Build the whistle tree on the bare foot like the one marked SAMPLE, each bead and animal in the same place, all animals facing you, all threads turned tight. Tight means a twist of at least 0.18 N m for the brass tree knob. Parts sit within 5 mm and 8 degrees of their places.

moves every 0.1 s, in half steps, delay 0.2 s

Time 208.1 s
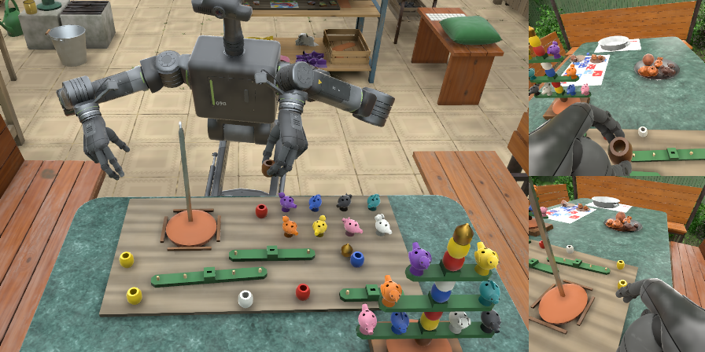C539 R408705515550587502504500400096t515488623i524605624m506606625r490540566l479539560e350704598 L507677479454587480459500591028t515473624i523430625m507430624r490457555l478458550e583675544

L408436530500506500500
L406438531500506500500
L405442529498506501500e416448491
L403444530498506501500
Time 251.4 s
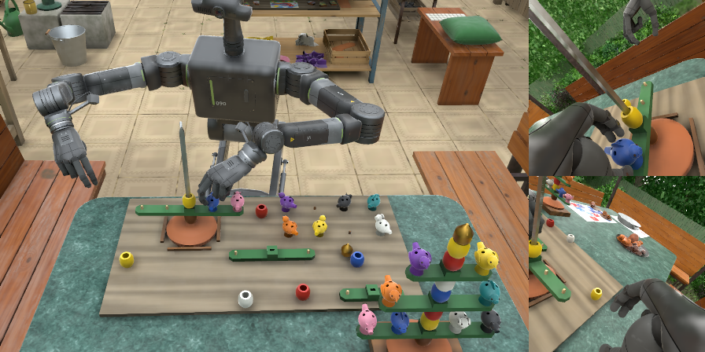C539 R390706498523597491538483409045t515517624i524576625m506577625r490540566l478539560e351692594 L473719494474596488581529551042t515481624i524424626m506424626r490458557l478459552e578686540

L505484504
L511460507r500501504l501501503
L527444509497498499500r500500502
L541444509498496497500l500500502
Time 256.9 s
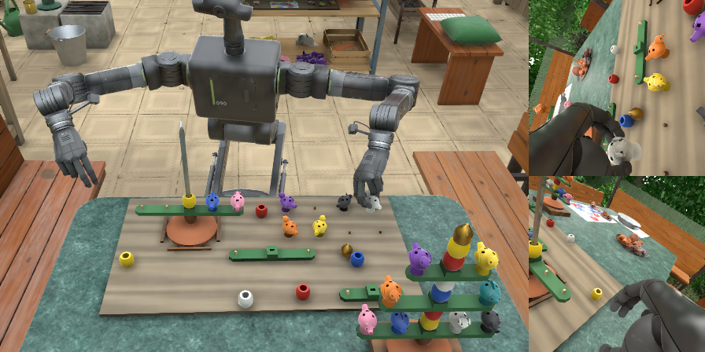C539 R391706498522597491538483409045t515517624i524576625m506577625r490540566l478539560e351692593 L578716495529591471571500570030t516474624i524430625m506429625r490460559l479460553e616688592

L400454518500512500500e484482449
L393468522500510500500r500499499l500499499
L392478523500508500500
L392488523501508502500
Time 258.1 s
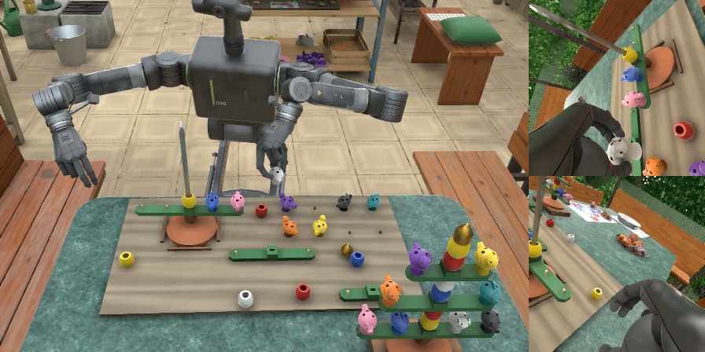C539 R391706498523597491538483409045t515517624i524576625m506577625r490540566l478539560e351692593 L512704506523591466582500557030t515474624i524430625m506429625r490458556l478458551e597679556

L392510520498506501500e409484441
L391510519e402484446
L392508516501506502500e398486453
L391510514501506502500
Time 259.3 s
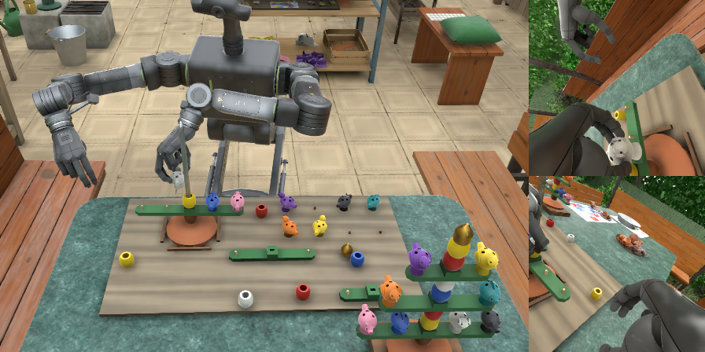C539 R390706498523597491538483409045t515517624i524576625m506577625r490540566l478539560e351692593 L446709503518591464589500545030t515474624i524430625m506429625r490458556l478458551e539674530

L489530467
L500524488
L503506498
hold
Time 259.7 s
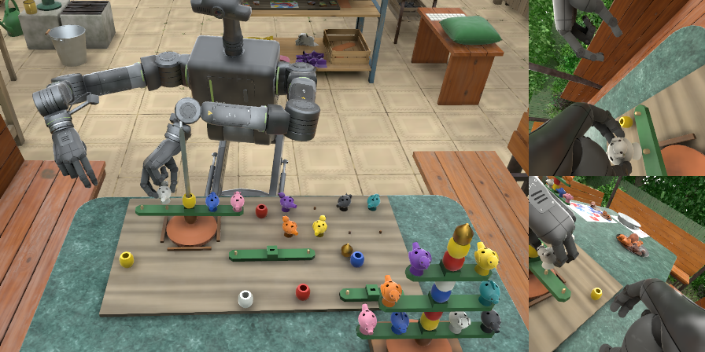C539 R390706498523597491538483409045t515517624i524576625m506577625r490540566l478539560e351692593 L440712493518591463591500542030t515474624i524430625m506429625r490458556l478458551e531677530

hold
L503498501
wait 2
L506498501
hold
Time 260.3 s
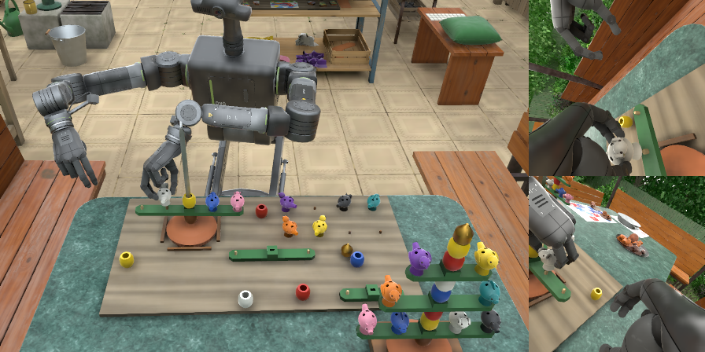C539 R390706498523597491538483409045t515517624i524576625m506577625r490540566l478539560e351692594 L440713493517591463591500542030t515474624i524430625m506429625r490458556l478458551e532678529

L506498501
hold
hold
hold
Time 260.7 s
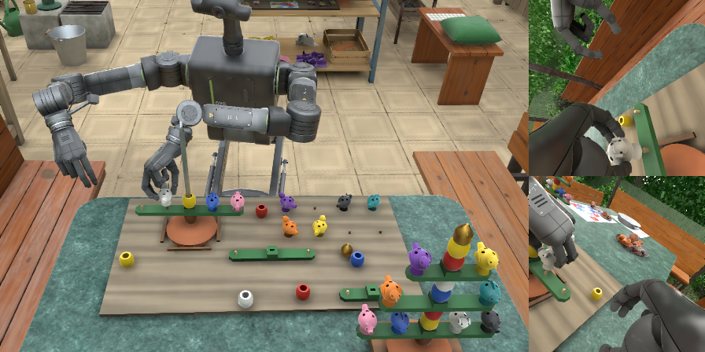C539 R390706498523597491538483409045t515517624i524576625m506577625r490540566l478539560e351692594 L440714492517591463591500542030t515474624i524430625m506429625r490458556l478458551e532678529

L504504502504506502500
L505510504508512505500
L507516503507512503500
L505518504504508502500t501485496i498507498m500507498r500499500
L504518502503504501500t500495499i499502500m500503500
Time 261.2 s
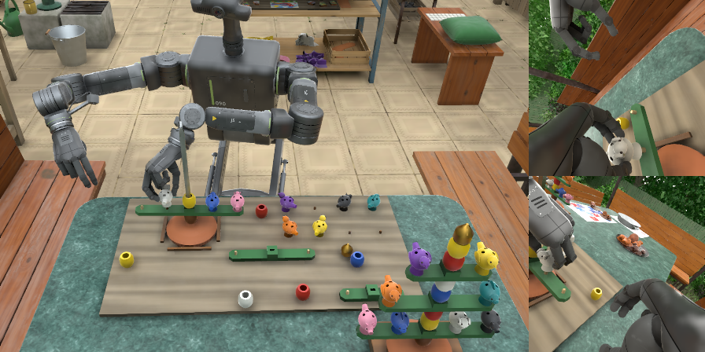C539 R390706498523597491538483409045t515517624i524576625m506577625r490540566l478539560e351692594 L441715493513593465593501537030t515474624i524430625m506429625r490458556l478458551e534680529

L503516501t500501500i500499500m500499500r500501500
L503510501m500499500r500501500
Lt500502500i500499500m500498500
L503498501t500502500i500498500m500498500
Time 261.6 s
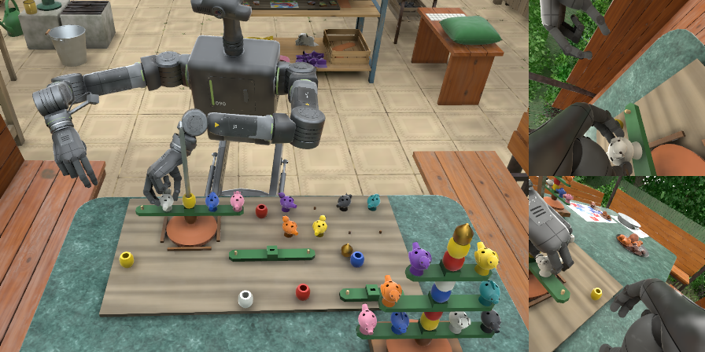C539 R390706498523597491538483409045t515517624i524576625m506577625r490540566l478539560e351692594 L441719493512593466594500534033t516475624i524428625m506427625r490458556l478458551e535683529

Lt500508500i500494500m500494500r500500501l500501501
Lt500509500i500492500m500494500r500502503
Li500495500m500496500r500501506l501502505
Ll501501503
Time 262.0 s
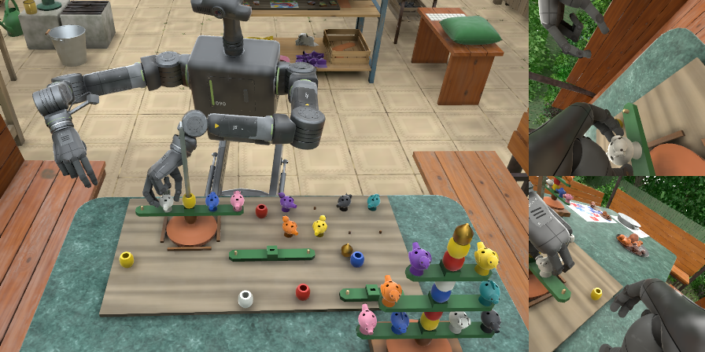C539 R390706498523597491538483409045t515517624i524576625m506577625r490540566l478539560e351692594 L441720493512593466594500535041t515480624i524424625m506423625r490458557l478459551e535683529

L499484503r500500503l501501506
L498458504r500500502e490472504
L502442515498504501500r500500502l500501504
L516442530498510501500l500500502
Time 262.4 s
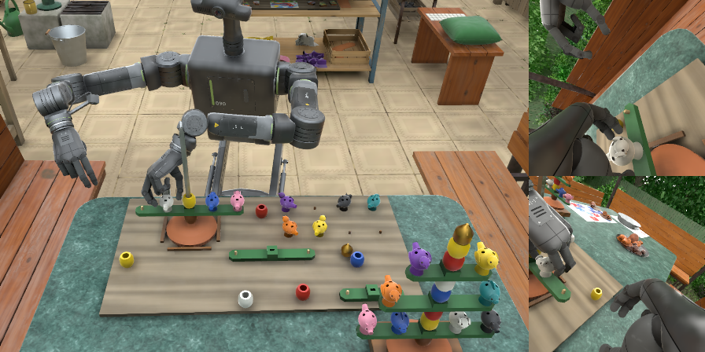C539 R390706498523597491538483409045t515517624i524576625m506577625r490540566l478539560e351692594 L441718493512593466594500535050t515485624i524420625m506421625r490460562l479460557e535683529

L540464548500520500500t500502500i500498500m500498500r500500502l500500501
L564488564500530500500r500500502
L584506570498534501500
L598510562498532501500
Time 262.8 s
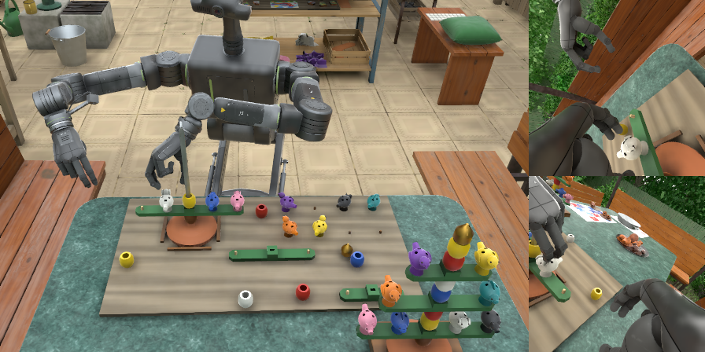C539 R390706498523597491538483409045t515517624i524576625m506577625r490540566l478539560e351692594 L445709500509593464597500525051t515486624i524420625m506420625r490460565l479461559e539677529

L606510549499530498500e613520526
L611510537499528498500e612518536
L613512530500526500500
L615512525500524500500
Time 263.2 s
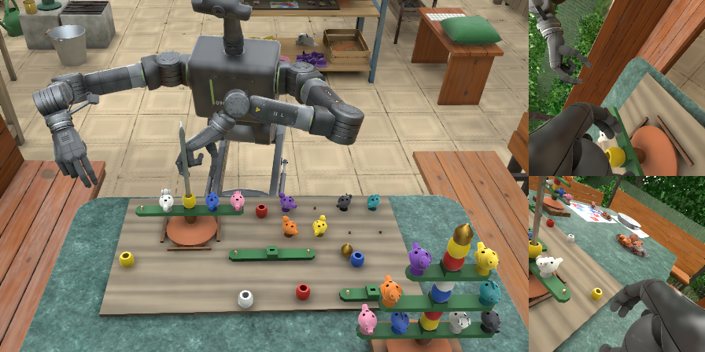C539 R391706498523597491538483409045t515517624i524576625m506577625r490540566l478539560e351692594 L462710510501592462600501505053t515487624i524419625m506419625r490460566l479461559e561682533

L617512521502524499500
L616512519502522499500
L616514515500520500500
L615516513500518500500
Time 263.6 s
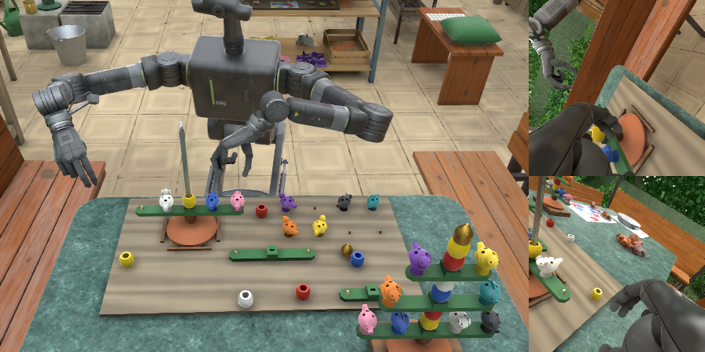C539 R390706498523597491538483409045t515517624i524576625m506577625r490540566l478539560e351692594 L485713516494592461599501487053t515487624i524419625m506419625r490460566l479461559e584687544

L616518512500518500500e573510586
L615518510500518500500e569506591
L614518509500516500500e554500586
L613520507501514497500
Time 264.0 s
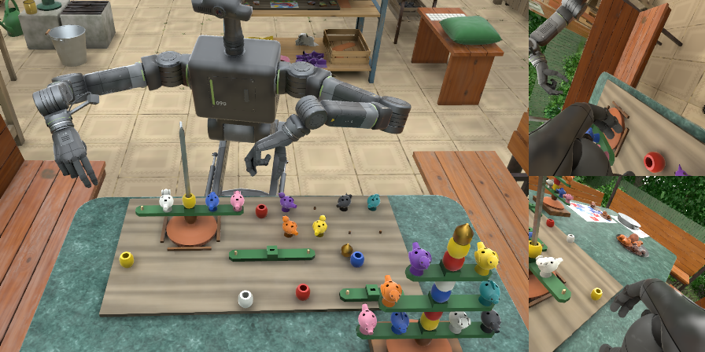C539 R391706498523597491538483409045t515517624i524576625m506577625r490540566l478539560e351692594 L511717519488592462596501472053t515487624i524419625m506419625r490460566l479461559e602691561

L611522508499514498500
L613522507499514498500
L613522507500514500500
L610522506500514500500
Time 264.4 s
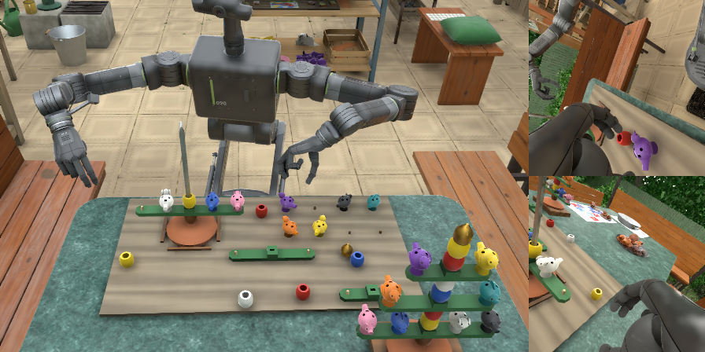C539 R391706498523597491538483409045t515517624i524576625m506577625r490540566l478539560e351692594 L534721521484591463593501462053t515487624i524419625m506419625r490460566l479461559e612691579

L609524505499514498500
L606522504499512498500
L595520504499510498500
L576516504499508498500
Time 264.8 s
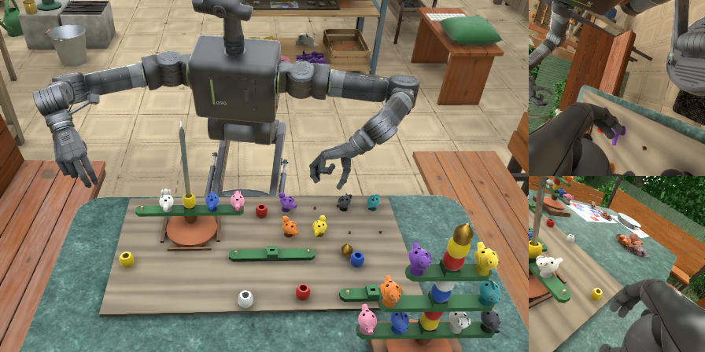C539 R391706498523597491538483409045t515517624i524576625m506577625r490540566l478539560e351692593 L557726522481591464589501454053t515487624i524419625m506419625r490460566l479461559e616689593

L547510504501506497500
L520502502
hold
L498498501500500500500
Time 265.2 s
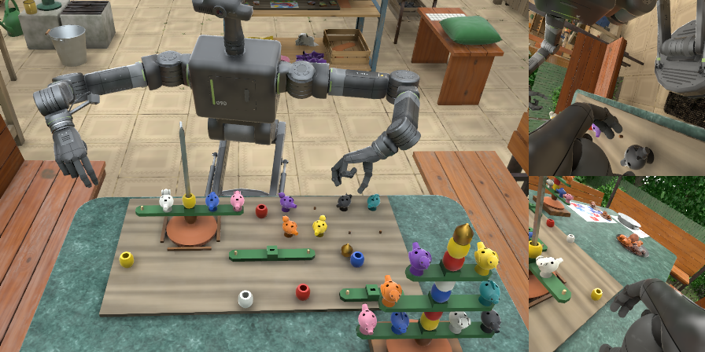C539 R391706498522597491538483409045t515517624i524576625m506577625r490540566l478539560e351692593 L571729522479591465586500449053t515487624i524419625m506419625r490460566l479461559e617688597

hold
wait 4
L497498502
hold
hold
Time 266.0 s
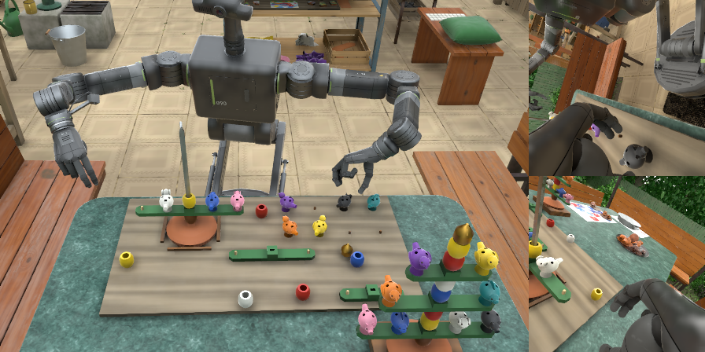C539 R391706498523597491538483409045t515517624i524576625m506577625r490540566l478539560e351692593 L571730522479591465586500449053t515487624i524419625m506419625r490460566l479461559e617688597

hold
L497512495t500498500i500501500m500501500
L494528490t500492500i500504500m500504499r500500499l500500499
L493536488t500498500i500501500m500501500r499500500l501500500
L494532490t500493500i500504500m500504500r500500499l500500499
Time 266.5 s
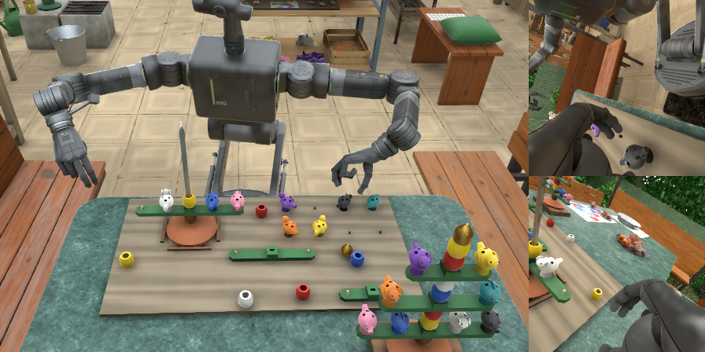C539 R391706498523597491538483409045t515517624i524576625m506577625r490540566l478539560e351692593 L570730522479591465586500449053t515487624i524419625m506419625r490460566l479461559e617688597

L494528490t499500500i500502500m500501500r500500501l500500501
L493524493t500494500i500508500m500507500
L495514496t500492500i500511500m500511500
L500504500t500494500i500502500m500503500r500500499l500500499
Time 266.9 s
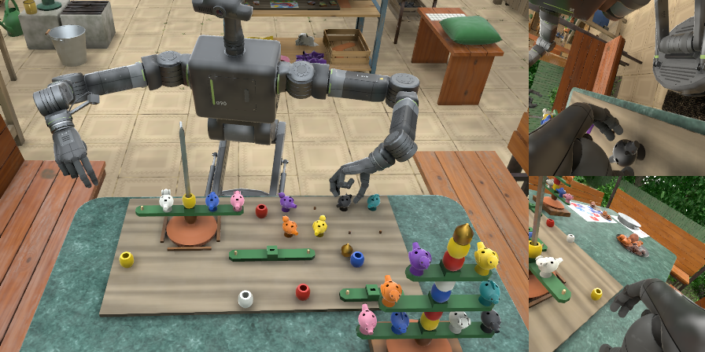C539 R391706498523597491538483409045t515517624i524576625m506577625r490540566l478539560e351692593 L569738519479592466586500449043t515481624i524422625m506422625r490460565l479461559e617690594

Lt500501500i500501500m501500500r499500500l501500500
L501494502t500497499i499503499m500503499
L498472501t501488497i499508499m500508498r500500498l500500498
L494446501t502479495i499512498m499512497r500500497l500500497
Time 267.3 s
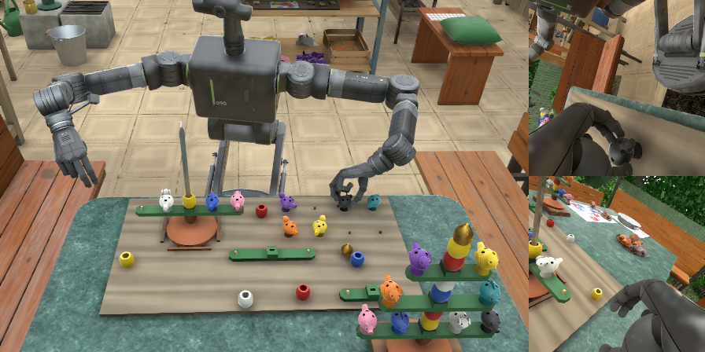C539 R391706498523597491538483409045t515517624i524576625m506577625r490540566l478539560e351692593 L568740518479591465586500449034t515476624i524428625m506427625r490460566l479461559e617690593

L470432498500498500500t502479494m500510497
L441434492500496500500t501479494i499511497m500511496r500500497l501499497
L412444487500494500500t501479494r500500497
L397454487500492500500l501499498e485506450
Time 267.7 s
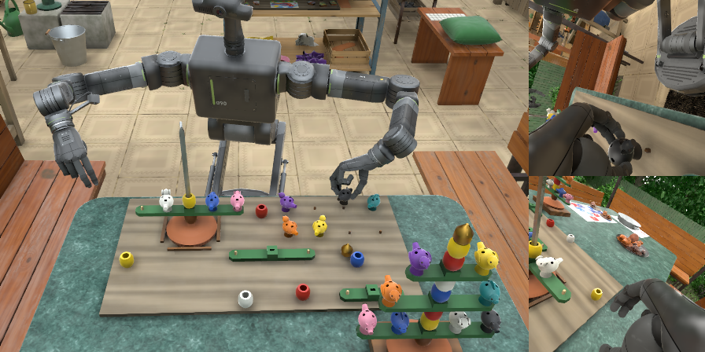C539 R391706498522597491538483409045t515517624i524576625m506577625r490540566l478539560e351692593 L566731518479591465586500450029t516475624i524431625m506430625r490460563l479461557e616690592

L389462489500490500500r500499497l500500498e481502443
L388468495498490501500
L385472497498488501500r500499497l500500498
L383472498498486501500
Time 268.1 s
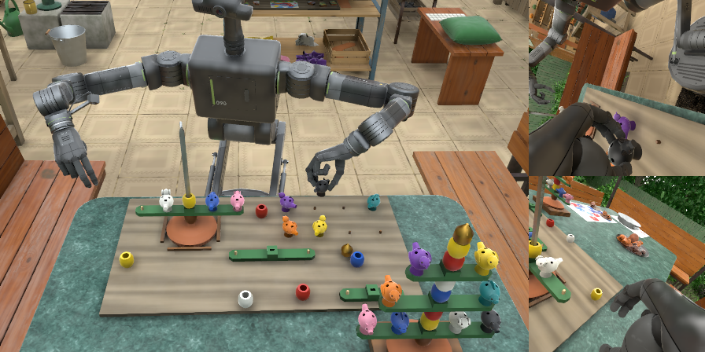C539 R391706498522597491538483409045t515517624i524576625m506577625r490540566l478539560e351692593 L546722515482592465589500454029t515475624i524432625m506430625r490460560l479460554e613691582

L382476501500486500500
L382478501500486500500m499511497r500499498l500499498e453494425
L384478500498484501500e446488425
L384478500498484501500e439482425
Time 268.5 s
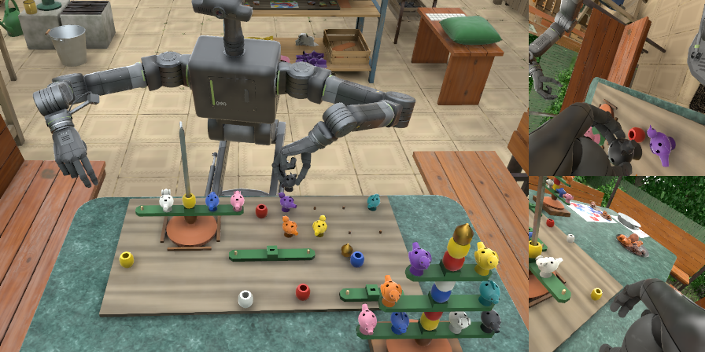C539 R391706498522597491538483409045t515517624i524576625m506577625r490540566l478539560e351692593 L522717514485592463593499463029t515475624i524432625m506430625r490459557l479460552e606692568

L385480501499484503500r499498499
L382480501499484503500
L385480501500484500500
L387480500500484500500
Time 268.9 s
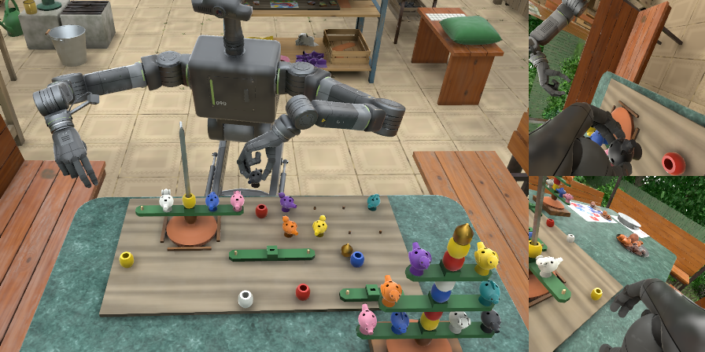C539 R391706498523597491538483409045t515517624i524576625m506577625r490540566l478539560e351692594 L498713513490591461596500473029t515475624i524432625m506430625r490458556l478459551e594688552

L386482499498484501500e401468444
L384482495498484501500
L384482492498482501500
L387484489499480503500
